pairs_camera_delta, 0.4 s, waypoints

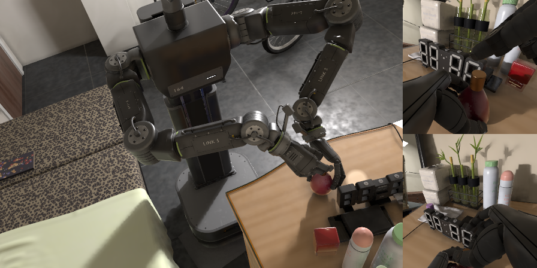R 306 69 904, 77 17 62, 38 66 -65, 22, tips 16 15 105, 17 64 105, 4 35 93, -8 27 59, -16 27 61. L 328 130 982, -23 96 14, -87 -26 42, 52, tips 13 -9 105, 18 -72 105, 4 -75 105, -10 -71 102, -23 -69 92. Camera 917, -18 -63 -75

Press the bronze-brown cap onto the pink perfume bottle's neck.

R: position x=-6 y=-1 z=-5 rotation rx=+0.1 ry=-0.1 rz=+0.0 grip=-1 thumb thumb_x=+0 thumb_y=+0 thumb_z=+0 index index_x=+0 index_y=-1 index_z=+0 middle middle_x=+0 middle_y=+0 middle_z=+0 ring ring_x=+0 ring_y=+0 ring_z=+1 little little_x=+1 little_y=+0 little_z=-1 | L: position x=+1 y=+1 z=+1 rotation rx=+0.0 ry=+0.1 rz=-0.1 grip=-15 thumb thumb_x=-1 thumb_y=-34 thumb_z=-9 index index_x=-1 index_y=+19 index_z=-2 middle middle_x=+1 middle_y=+11 middle_z=-1 ring ring_x=+0 ring_y=+5 ring_z=-1
